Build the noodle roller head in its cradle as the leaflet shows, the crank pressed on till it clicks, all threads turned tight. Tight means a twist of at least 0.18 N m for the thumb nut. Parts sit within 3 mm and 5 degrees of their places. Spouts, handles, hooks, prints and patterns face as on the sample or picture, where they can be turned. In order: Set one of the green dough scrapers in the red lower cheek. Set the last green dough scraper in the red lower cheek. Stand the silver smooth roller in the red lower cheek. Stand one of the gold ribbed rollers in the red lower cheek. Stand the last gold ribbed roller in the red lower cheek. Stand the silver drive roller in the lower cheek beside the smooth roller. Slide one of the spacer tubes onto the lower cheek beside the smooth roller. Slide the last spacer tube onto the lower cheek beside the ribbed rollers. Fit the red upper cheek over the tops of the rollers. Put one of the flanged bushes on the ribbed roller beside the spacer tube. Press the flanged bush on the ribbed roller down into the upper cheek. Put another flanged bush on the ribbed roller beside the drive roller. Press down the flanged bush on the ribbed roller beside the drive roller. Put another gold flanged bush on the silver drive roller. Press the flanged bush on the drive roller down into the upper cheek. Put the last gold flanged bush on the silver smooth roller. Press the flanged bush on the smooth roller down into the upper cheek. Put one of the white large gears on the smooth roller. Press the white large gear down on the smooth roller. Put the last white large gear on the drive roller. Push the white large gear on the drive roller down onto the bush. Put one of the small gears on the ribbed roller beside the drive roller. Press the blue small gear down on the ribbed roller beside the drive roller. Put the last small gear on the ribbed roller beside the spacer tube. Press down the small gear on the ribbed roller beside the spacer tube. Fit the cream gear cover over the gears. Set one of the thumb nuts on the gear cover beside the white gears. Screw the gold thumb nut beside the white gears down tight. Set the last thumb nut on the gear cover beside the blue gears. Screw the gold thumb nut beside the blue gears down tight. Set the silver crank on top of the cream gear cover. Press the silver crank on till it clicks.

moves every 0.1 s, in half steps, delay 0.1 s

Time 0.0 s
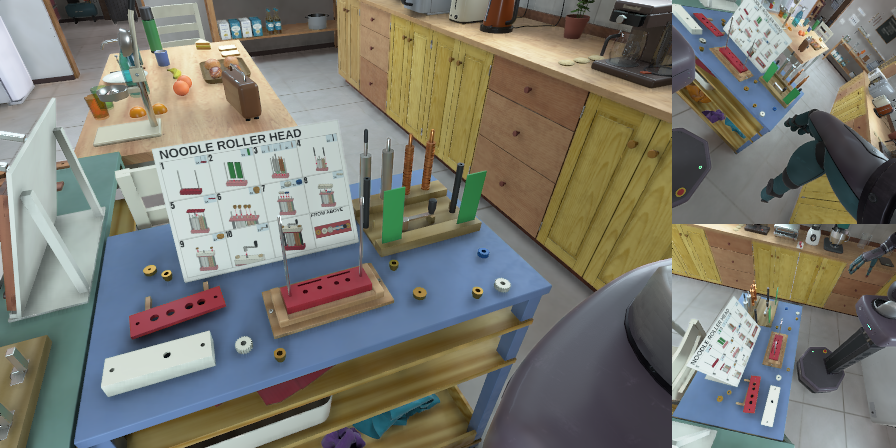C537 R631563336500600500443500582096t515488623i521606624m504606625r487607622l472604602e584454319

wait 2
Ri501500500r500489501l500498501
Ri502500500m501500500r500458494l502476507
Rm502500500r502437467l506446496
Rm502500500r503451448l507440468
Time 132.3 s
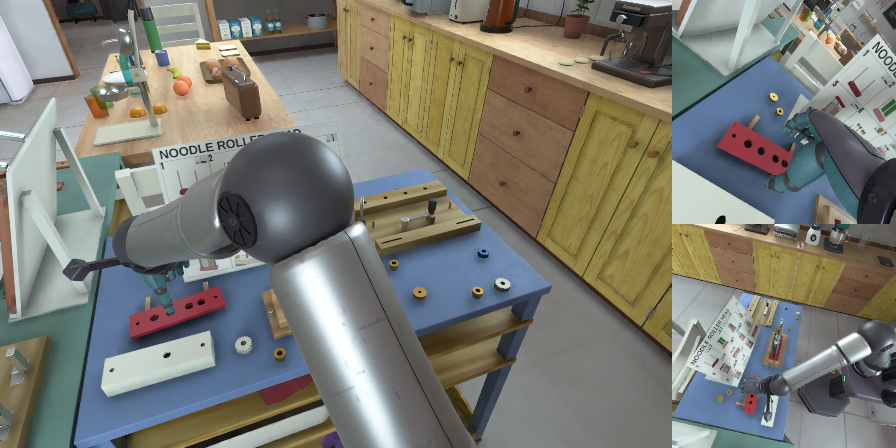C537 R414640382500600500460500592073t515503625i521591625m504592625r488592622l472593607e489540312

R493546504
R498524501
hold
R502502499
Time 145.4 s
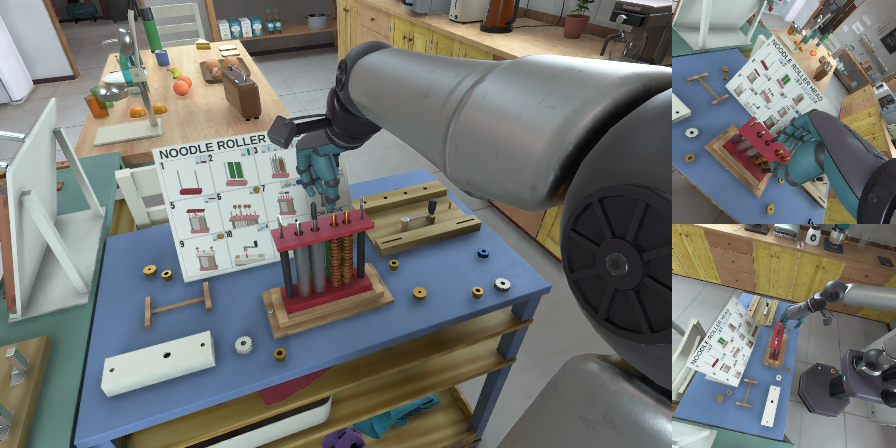C537 R491585378502600504444498583032t515523624i521570625m504570625r487572622l473574609e528517271

R454580425499452506500
R432582439498452504500
R419586450498454504500
R417596461499460503500
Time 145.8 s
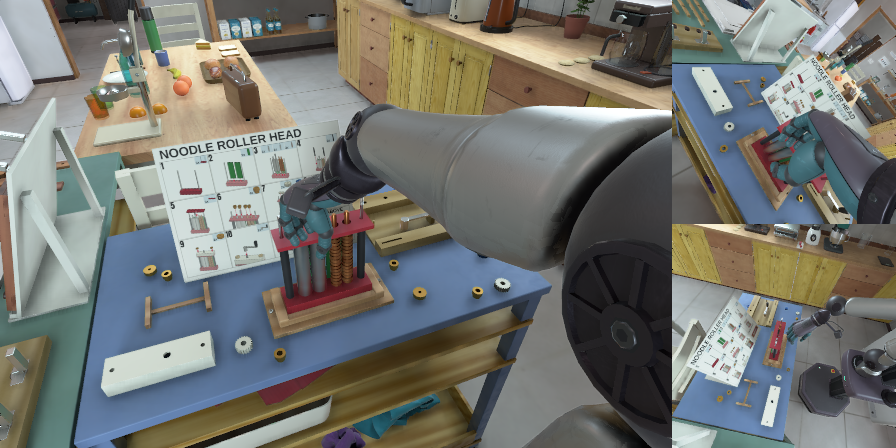C537 R484598365499600504424497564034t515523625i521571626m504571625r487572622l473574609e526517267

R423608467499466503500e539512589
R443620475499474503500
R460628483499482503500
R479632490
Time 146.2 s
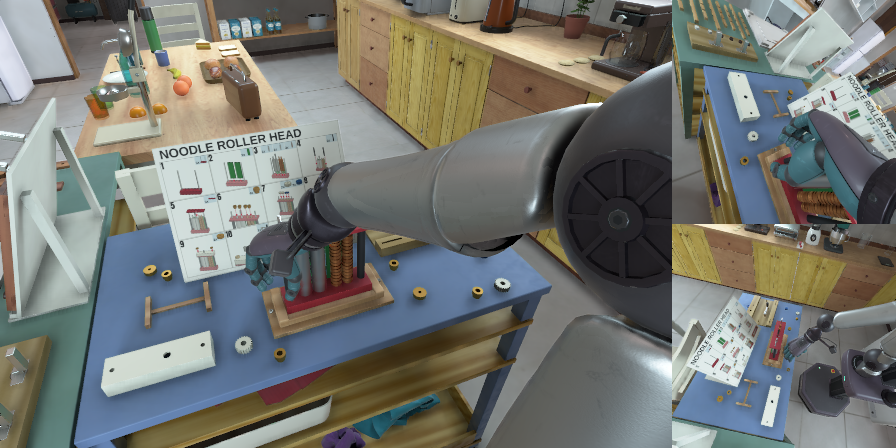C537 R471616359497600502412496547034t515523625i521571626m504571625r487572622l473574609e532518281

R491630494
R498614497
R501596497
R501572497
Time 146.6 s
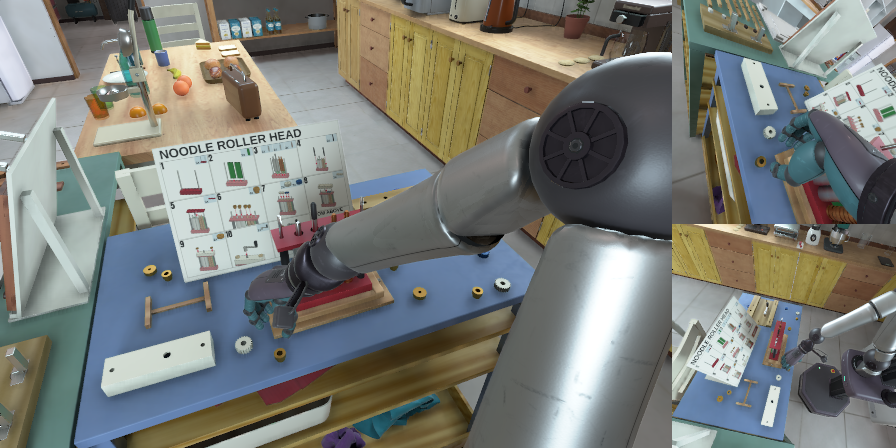C537 R468637358496600502410496543034t515523625i521571626m504571625r487572622l473574609e539526301

R501550497
R502528499
hold
hold
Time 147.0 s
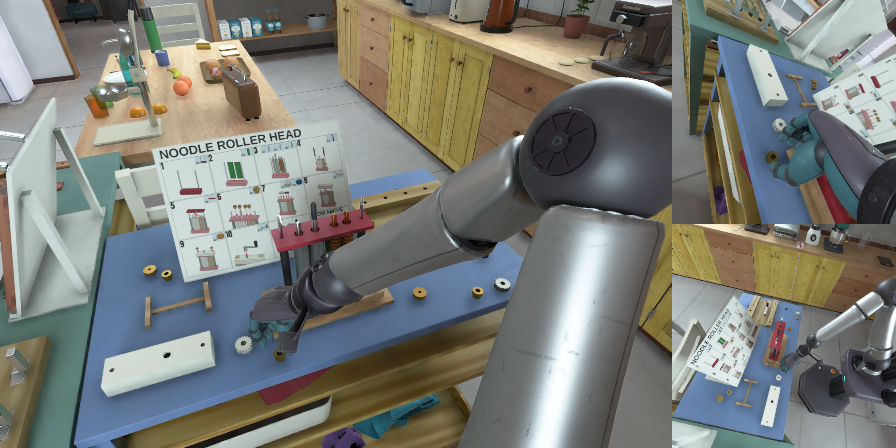C537 R468648358496600502410496543034t515523625i521571626m504571625r487572622l473574609e543532311

hold
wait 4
R501512497t500506500i500495500m500495500r500494500l500495500
R501524497
R501532497t500506500i500494500m500495500r500494500l500495500
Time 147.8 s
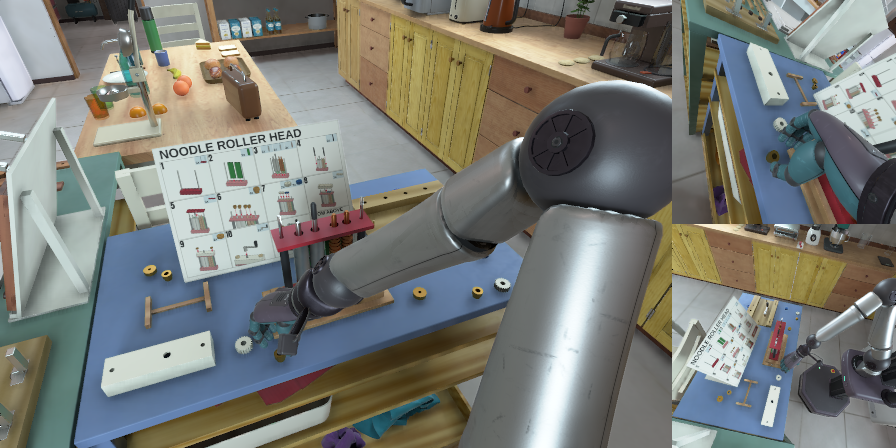C537 R468649358496600502410496543031t515524625i521570626m504570625r487571622l473572609e543532312

R502530499t500505500i500494500m500495500r500494500l500495500
R501520497t500504500i500494500m500495500r500494500l500495500
Rt500505500i500494500m500495500r500494500l500495500
Rt500501500i500499500m500499500r500495500l500494500
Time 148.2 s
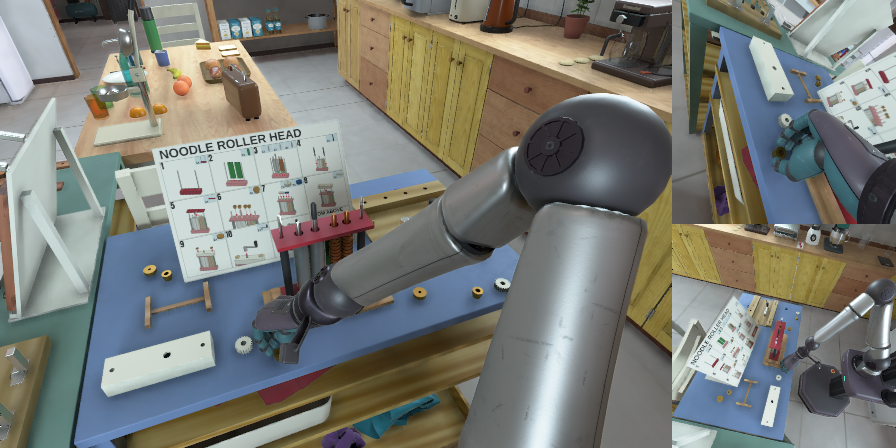C537 R468654358496600502410496543017t515531625i521562626m504563625r487562622l472565609e545536317

R502500499t500507498i500497499m500499499
Rt501514495i499494497m501497498
Rt501517494i499492497m501495498
hold
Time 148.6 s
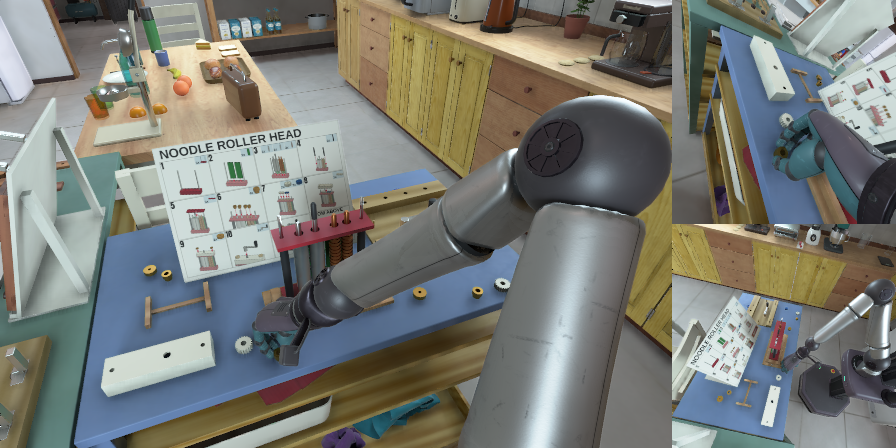C537 R468654357496600502410496543014t515533624i521561625m504563625r487557622l472559609e545537317

Ri500491497m500493497r500499500l500499500
hold
hold
R502482499
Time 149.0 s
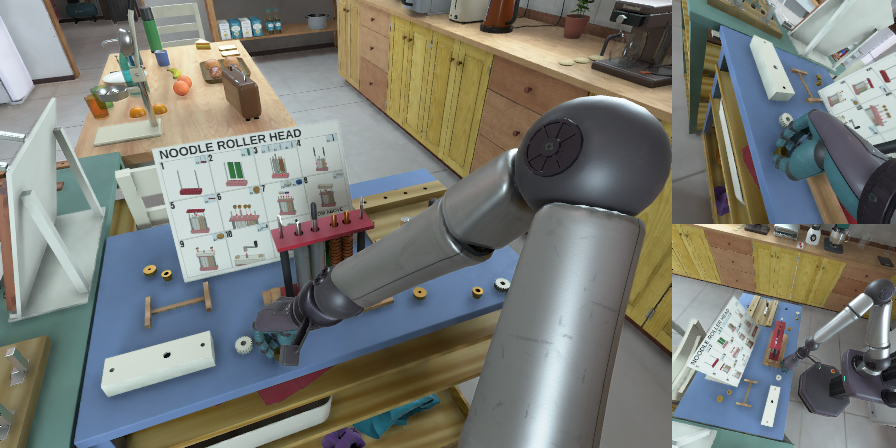C537 R468654358496600502410496543012t516534624i521560625m504563625r487556622l472559609e545537317

R502460499
R502426499
R504400499
R514378503500502500500
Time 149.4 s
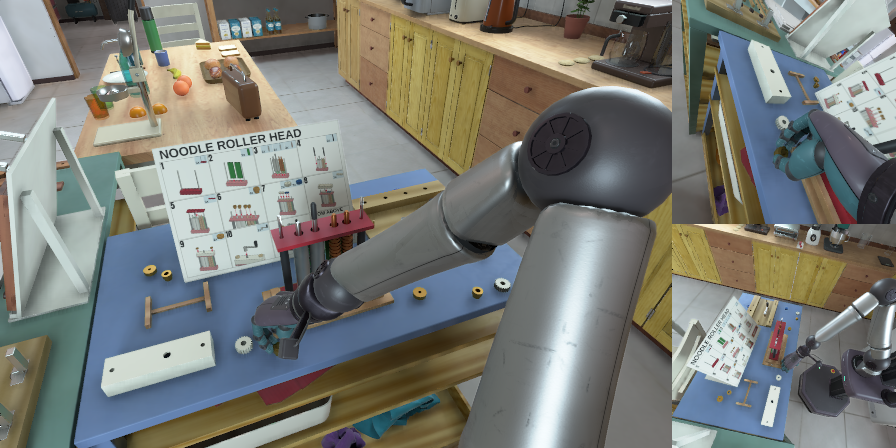C537 R468649358496600502410496543012t516534624i522560625m504563625r487556622l472558609e543533312

R528370506500504500500
R548374512500508500500
R569384517500512500500
R591398526500516500500
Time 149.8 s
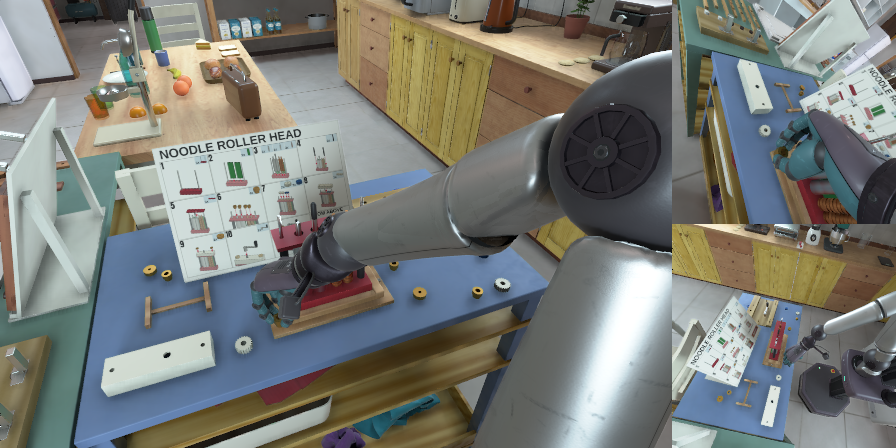C537 R472628359496600502411495545012t516534624i522560625m504563625r487556622l472558609e538522292

R603412533498518501500
R606420548498522501500
R597424564498522501500
R578424583500524500500
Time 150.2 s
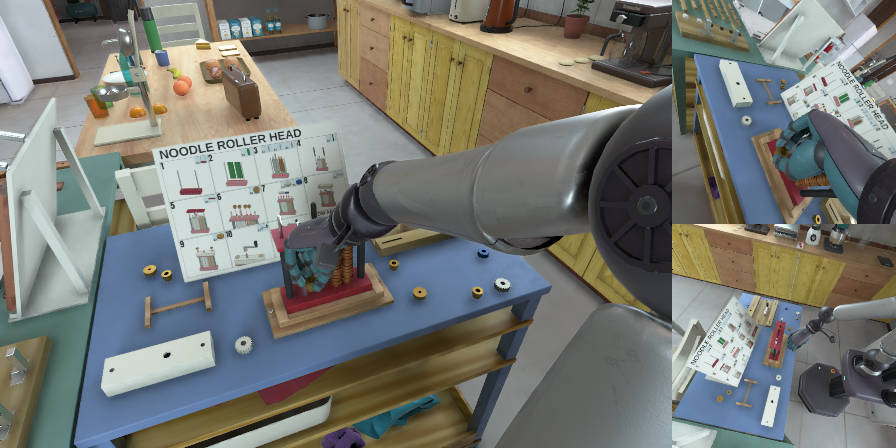C537 R487613364496600503416495554012t516534624i522560625m504563625r487556622l472558609e534518278

R561426597499524498500
R540432608499522498500
R525438611500520500500
R516456604502518499500
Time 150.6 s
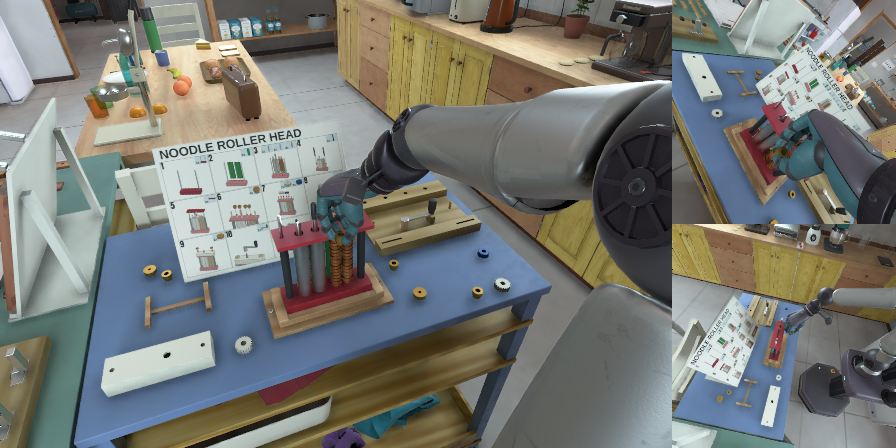C537 R498600380496600502424496565012t516534624i522560625m504563625r487556622l472558609e536519282

R510474589502516499500
R506496561502512499500
R503510534
R502514513
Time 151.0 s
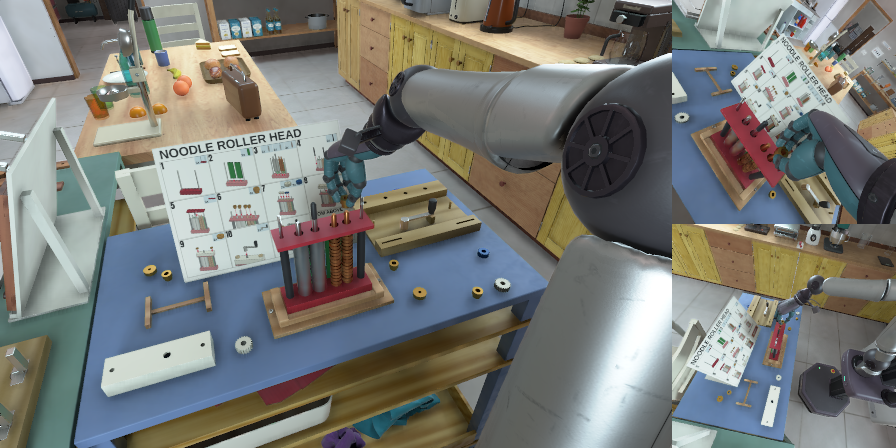C537 R500595396497600503430496572012t516534624i522560625m504563625r487556622l472558609e539522293

hold
hold
hold
Rt499514495m501492497
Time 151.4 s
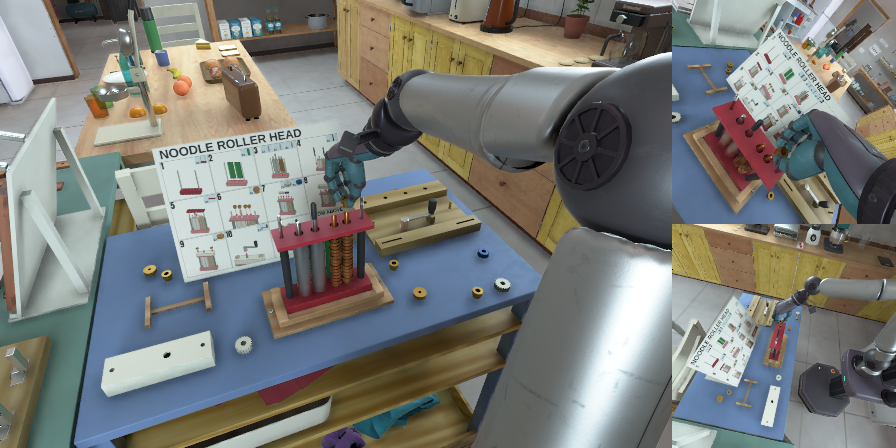C537 R500597398497600503431496572012t516534624i522560625m504563625r487556622l472558609e539523295

hold
hold
hold
hold
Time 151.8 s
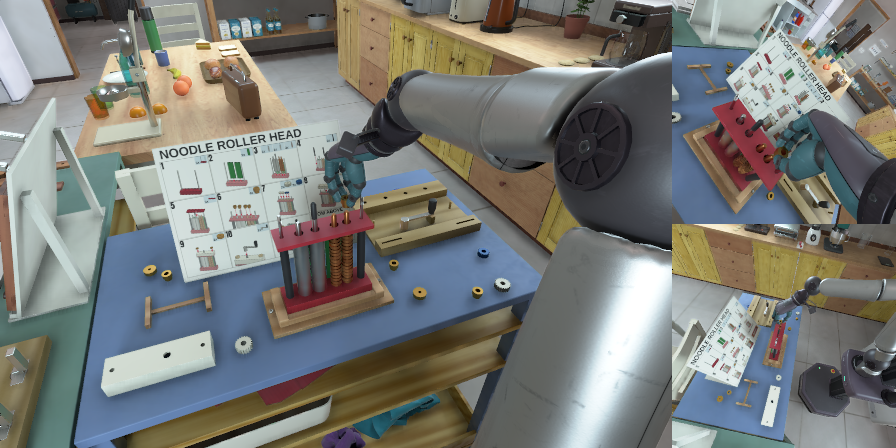C537 R500597398497600503431496572012t515534624i522560625m504563625r487556622l472558609e539523295

hold
R501500497
R501504494503500501500t501514496i499493498
R500508493504500499500
R502510492506500498500
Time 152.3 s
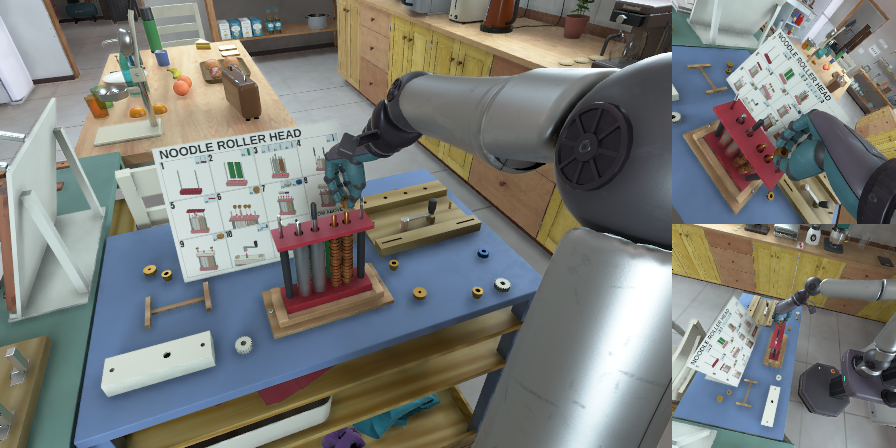C537 R500597397497600504431495572013t515534624i521559625m504563625r487556622l472558609e539523294

R500510493
R501510494503500498500
R502510496
R502512499
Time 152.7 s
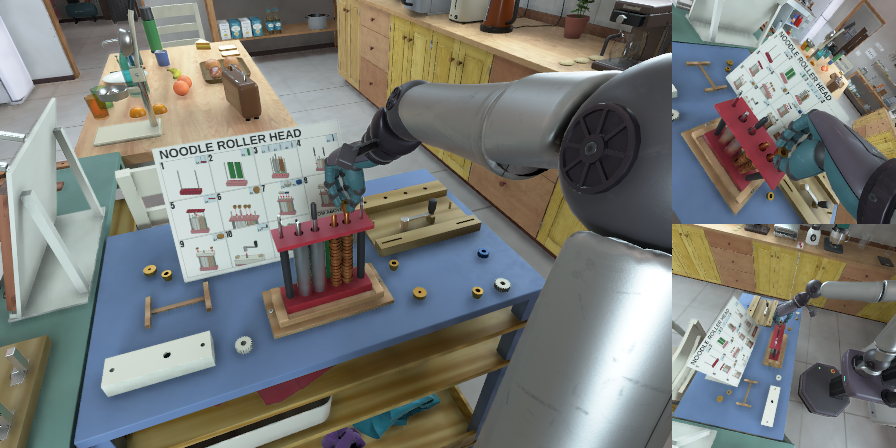C537 R500599397498600506431494572013t515534624i521560625m504563625r487556622l472558609e539523293

R502512499
R502512499
R501512497t502515495
R501512497
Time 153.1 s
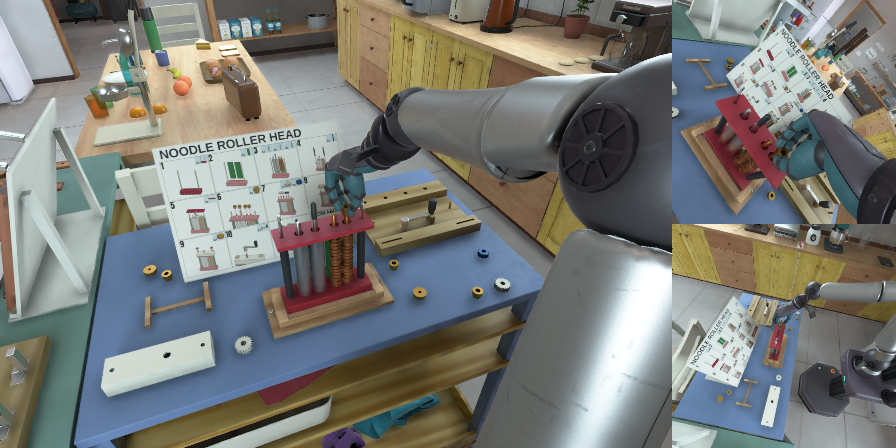C537 R500602397498600506431494572013t515534624i521560625m504563625r487556622l472558609e539523294

R501512497
R502512499
R502512499
R502512499
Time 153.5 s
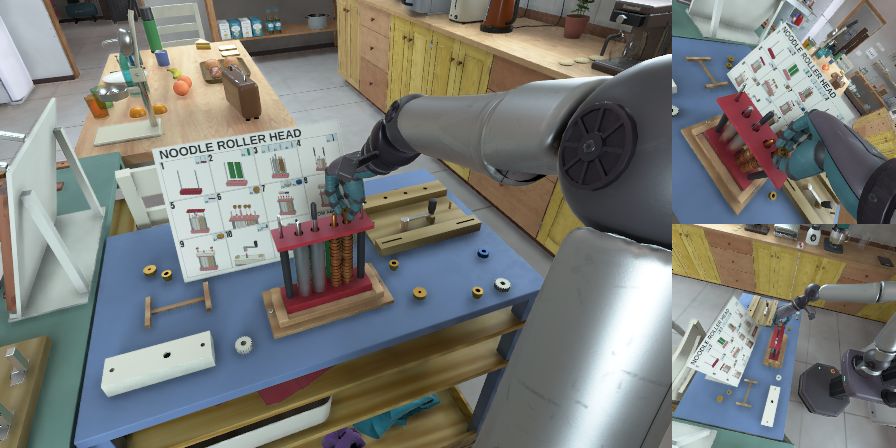C537 R500604397498600506431494572012t516534624i521560625m504563625r487556622l472558609e540523295

R501512497
R501512497
R501510497
R502506499
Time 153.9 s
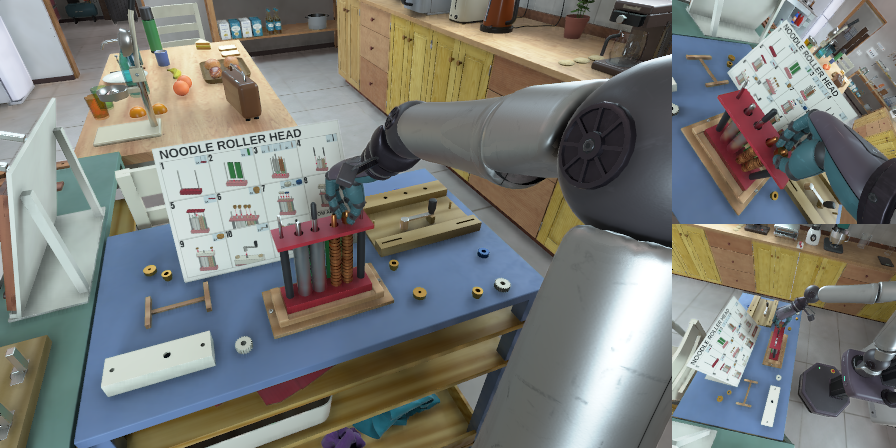C537 R500606397498600506431494572012t516534624i521560625m504563625r487556622l472558609e540524295

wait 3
Rt500507498i500496499m500496499
R502500499t499500500i500499500m500499500
R502492499t500498500i500502500m500502500r500502500l500502500
R504484499t500497500i500504500m500504500r500504500l500504500
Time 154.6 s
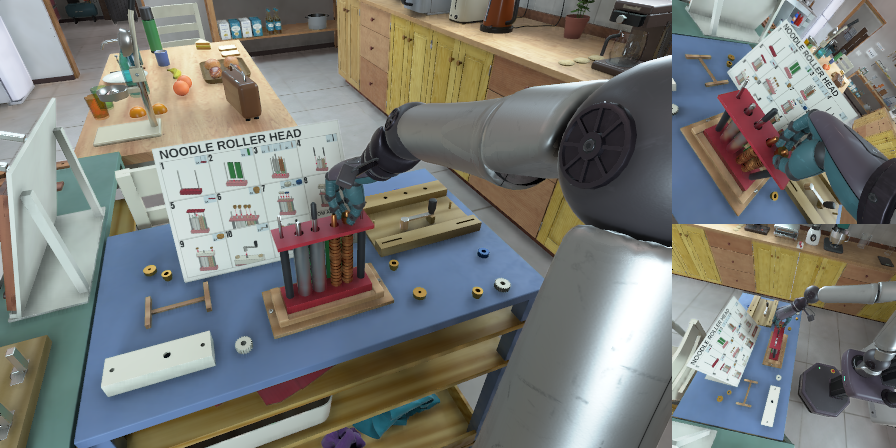C537 R500606397498600507431494572014t516533624i522560625m504563625r487556622l472558609e540524296

R504478499i500503500
R504476499m500501500
Rt500499500i500501500m500498500r500507500l500506500
R502490499t500499500m500498500r500506500
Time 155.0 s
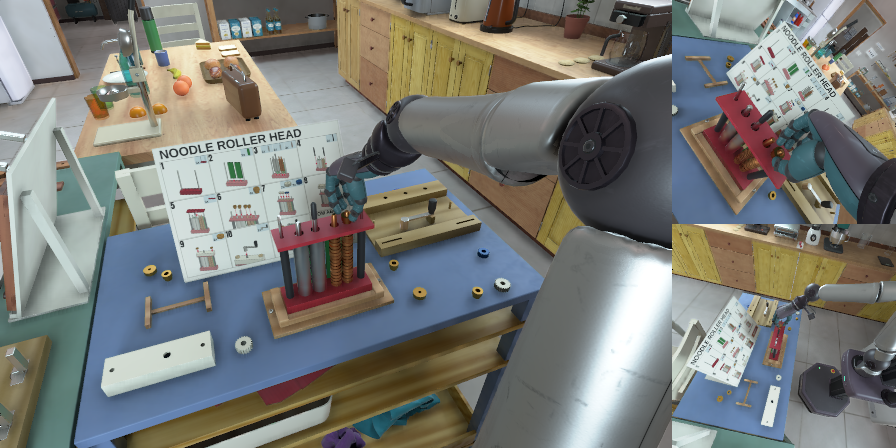C537 R501603397498600507431494572020t516530624i522564625m504566625r487560622l472562609e540523295

Rm500499500
Rt499499500
hold
Ri499501500
hold
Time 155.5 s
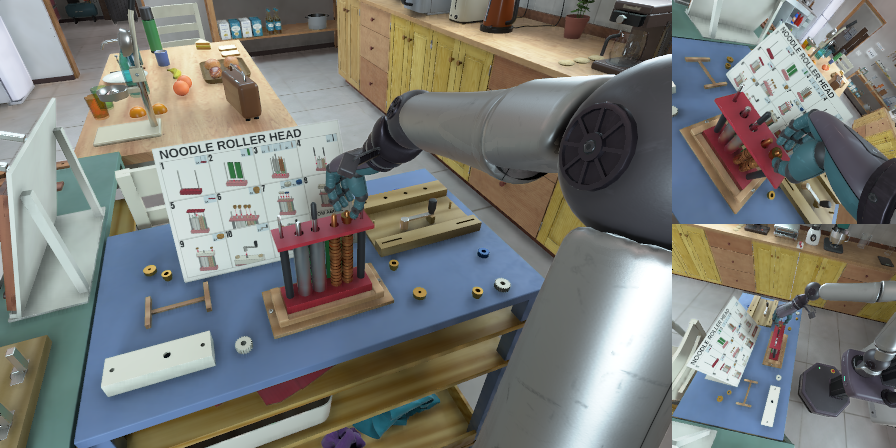C537 R501602397498600506431494572021t515529624i521565625m504565625r487566622l472568609e540523295

hold
R501500497
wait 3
R499500498t500504500i500495500m500495500r500494500l500495500
R499502498
Rt500504500i500495500m500495500r500494500l500494500
R502504499t500504500i500496500m500496500
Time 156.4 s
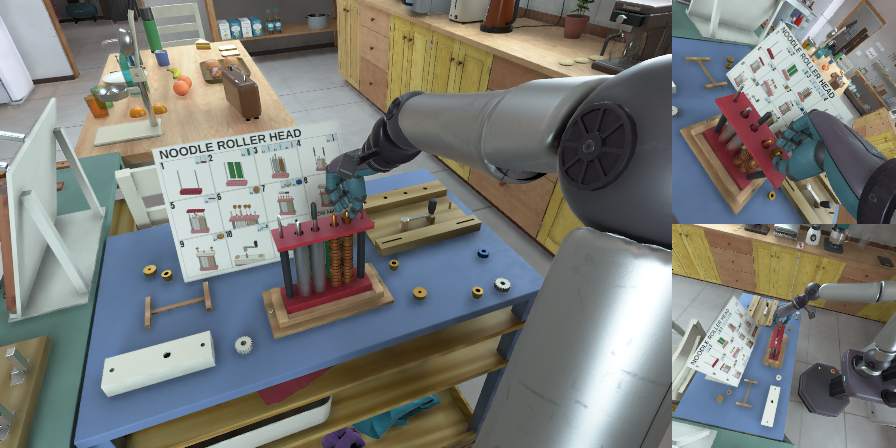C537 R501603397498600506431494572013t515532624i521561626m504560625r487561622l472563609e540523295

R502510499t500502500i500498500m500499500
R502518499t501508498i500495499m500498499
R501524497t500502499i500498499
R502530496t500506498i500496499m500498500
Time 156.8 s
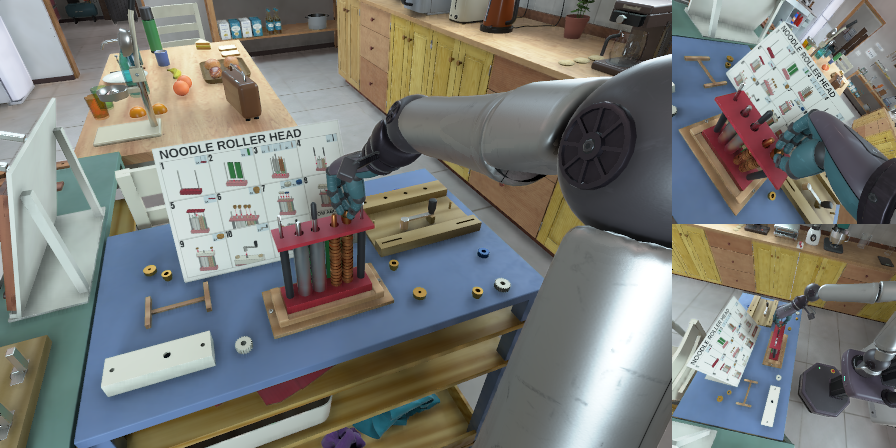C537 R501604397498600507431494572006t515537624i521557625m504557624r487559622l472560609e540523295

R502534496t501510497i500493498m500497500r500494500l500494500
R502534496t501514495i500491497m500496499
R502534496l501495500
Rt501511496i499493497m500498500
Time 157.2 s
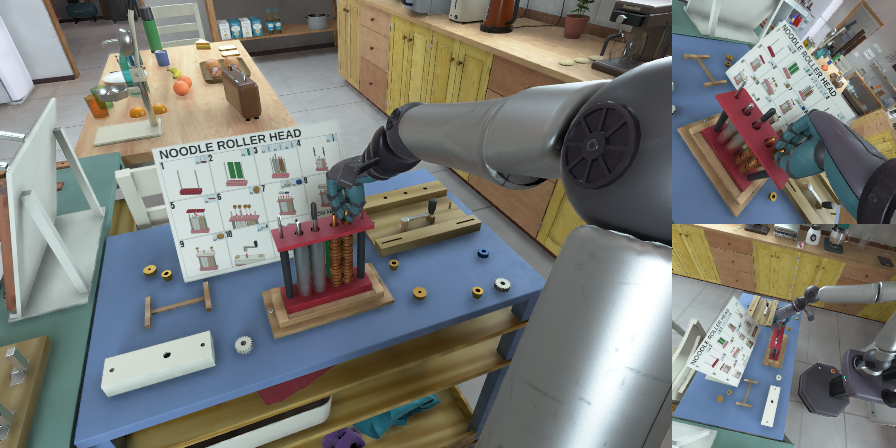C537 R501606397498600508431493572002t515539623i521557625m504555623r487553622l472555609e541524296

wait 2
Rt501505499i500496499m500499500
R502528499t501500500i501500500m500500501
R502512499t500498500i500502500m500502500r500502500l500503500
R502494499t500495500i500504500m500505500r500505500l500505500
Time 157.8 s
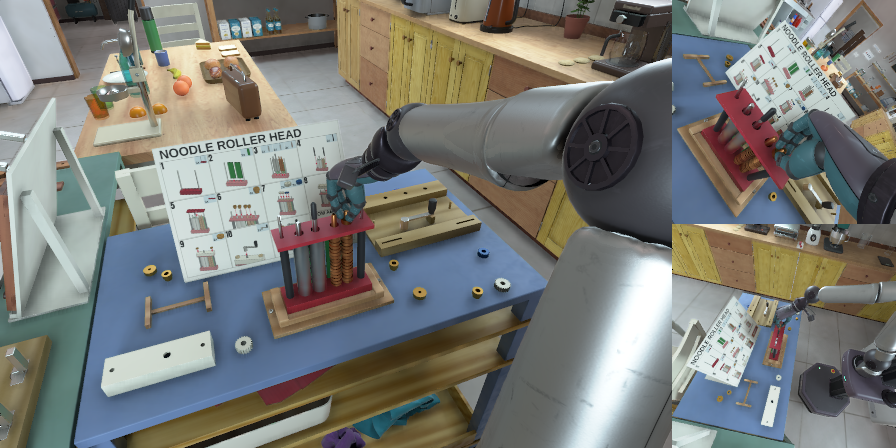C537 R501606397498600508431493572002t515539622i521557625m504555623r487553622l473554609e541524296

R501464497t500487501i500513500m500511501r500517500l500515500
R501430497t500482502i500516501m500515502r500514500
R499392498t500488502i500511501
R493376497t500495501i500503500m500505501r500505500l500507500
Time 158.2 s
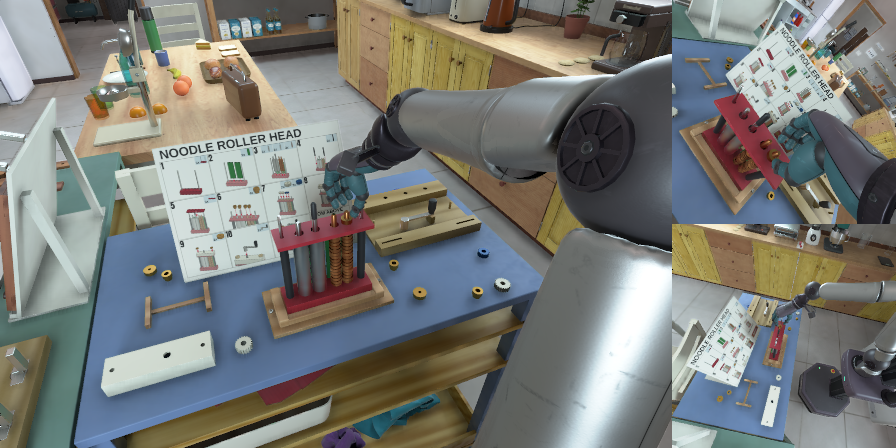C537 R501600397498600506431494572030t515524624i521571625m504568624r487568622l473568610e540523294

R468380502500498500500i500499500
R439400506502494499500t500501500
R409450511502490499500i500499500
R390500515502488499500
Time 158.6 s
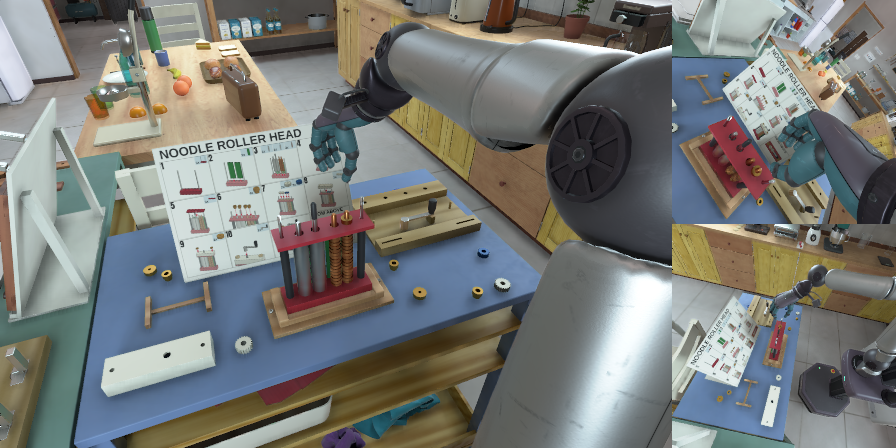C537 R494581398499600507430494571034t515522624i521572625m504571625r487571622l472574610e536521291

R381540516501488497500
R378556515503488498500
R378562515503488498500
R380564514503488498500
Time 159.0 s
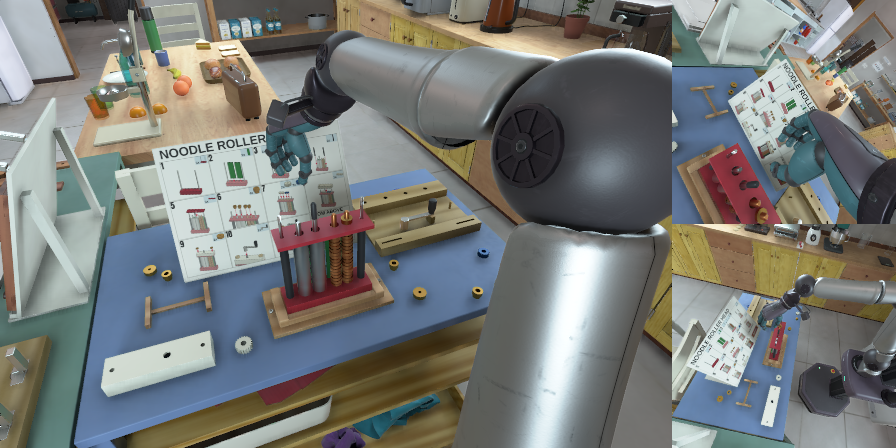C537 R475587401500600508425495566033t515523624i521571625m504571625r487571622l472574610e532524299

R378564515502488499500
R378564515502488499500
R380566514503488498500
R380564514503488498500
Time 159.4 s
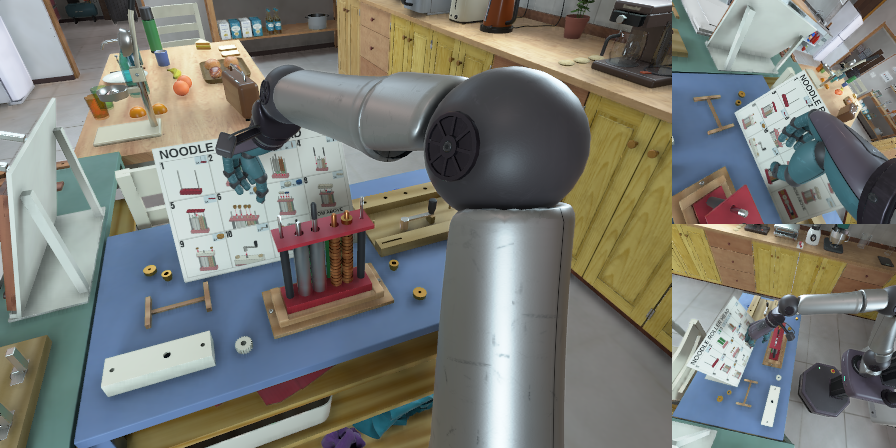C537 R454598403500600508420495560033t515523624i521571625m504571625r487571622l472574610e525529310

R381564516503488498500
R379564517504488499500
R381566516504488499500
R381566516504488499500
